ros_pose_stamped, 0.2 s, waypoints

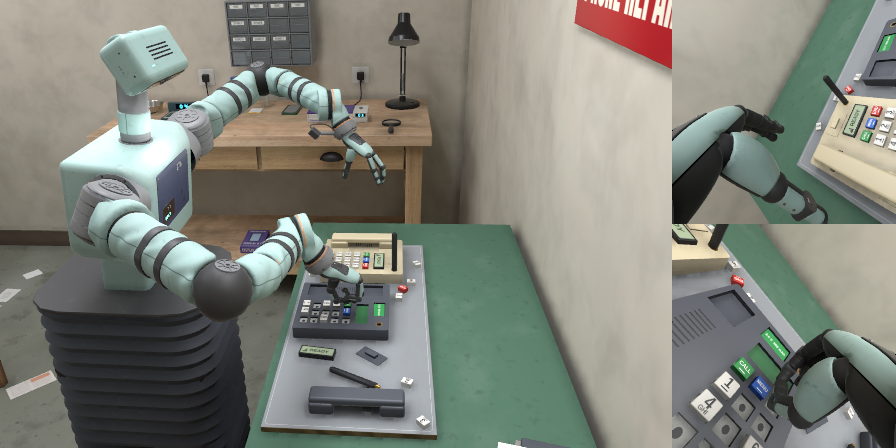R 478 -99 65, 0 0 -100, 100 9 0, 0, tips 15 34 90, 16 42 91, 5 36 58. L 492 253 216, 0 0 -100, -91 42 0, 81, tips 13 10 103, 18 -89 104, 3 -90 105. Base. Camera 578 -1141 756, -10 90 -43, 99 10 -3
right_pose: {position: {x: 0.4780, y: -0.0991, z: 0.0652}, orientation: {x: -0.673, y: -0.740, z: 0.000, w: 0.000}}
right_gripper: {position: 0.0000}
right_thumb: {thumb_x: 0.0147, thumb_y: 0.0342, thumb_z: 0.0905}
right_index: {index_x: 0.0163, index_y: 0.0417, index_z: 0.0912}
right_middle: {middle_x: 0.0053, middle_y: 0.0364, middle_z: 0.0584}
left_pose: {position: {x: 0.4922, y: 0.2530, z: 0.2157}, orientation: {x: -0.538, y: 0.843, z: -0.002, w: 0.001}}
left_gripper: {position: 0.0806}
left_thumb: {thumb_x: 0.0127, thumb_y: 0.0103, thumb_z: 0.1033}
left_index: {index_x: 0.0178, index_y: -0.0890, index_z: 0.1043}
left_middle: {middle_x: 0.0035, middle_y: -0.0895, middle_z: 0.1052}
base: {forward: 0.0000, left: 0.0000, turn_left: 0.000}

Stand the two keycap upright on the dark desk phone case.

right_pose: {position: {x: 0.4790, y: -0.1008, z: 0.0668}, orientation: {x: -0.673, y: -0.740, z: 0.000, w: 0.000}}
right_gripper: {position: 0.0004}
right_thumb: {thumb_x: 0.0167, thumb_y: 0.0437, thumb_z: 0.0840}
right_index: {index_x: 0.0183, index_y: 0.0332, index_z: 0.0847}
right_middle: {middle_x: 0.0052, middle_y: 0.0364, middle_z: 0.0569}
left_pose: {position: {x: 0.4920, y: 0.2530, z: 0.2157}, orientation: {x: -0.538, y: 0.843, z: -0.002, w: 0.001}}
base: {forward: 0.0002, left: 0.0001, turn_left: 0.000}
